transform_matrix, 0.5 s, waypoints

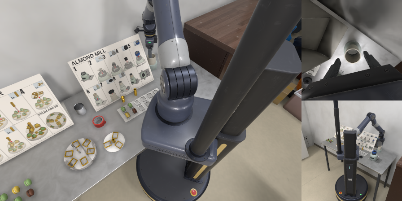R 306 -444 124, 0 0 -100, 23 -97 0, 73. Base. Camera 30 398 747, 20 -58 -79, -96 -29 -2
matrix: 0.973 0.233 -0.002 0.306 0.233 -0.973 0.002 -0.444 -0.001 -0.002 -1.000 0.124; gripper: 0.073
base: 0.000 0.000 0.000

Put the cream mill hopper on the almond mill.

matrix: 0.973 0.232 -0.001 0.300 0.232 -0.973 0.002 -0.446 -0.001 -0.002 -1.000 0.068
